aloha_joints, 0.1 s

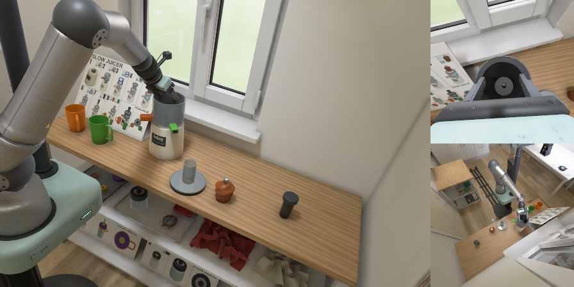R joints -36 27 62 111 -71 30 -115, 103 589 262, 13 63 -77, 98 -19 0, 75. Torso joints 474. Camera 656 -303 749, -29 79 -54, 89 43 14
[-0.635, 0.476, 1.075, 1.942, -1.246, 0.525, -2.013, 0.68, 0.474]

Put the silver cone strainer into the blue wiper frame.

[-0.653, 0.481, 1.051, 1.953, -1.280, 0.512, -1.979, 1.00, 0.474]
